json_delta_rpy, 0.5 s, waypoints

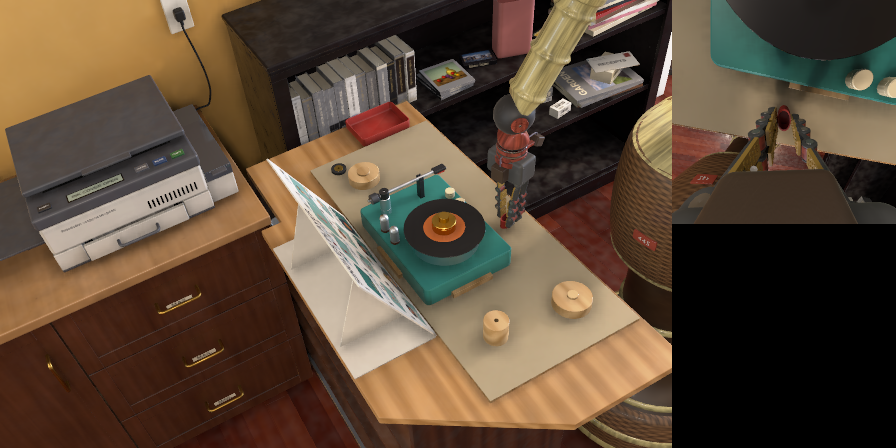R 425 -211 49, 1 0 -100, 11 -99 0, 21. Camera 1277 581 1207, -33 -63 -71, -81 57 -13

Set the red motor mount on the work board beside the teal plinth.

{"arm": {"position": {"x": -0.7, "y": -0.5, "z": -5.4}, "rotation": {"roll": -0.1, "pitch": -0.1, "yaw": -0.1}, "grip": 0.35}}
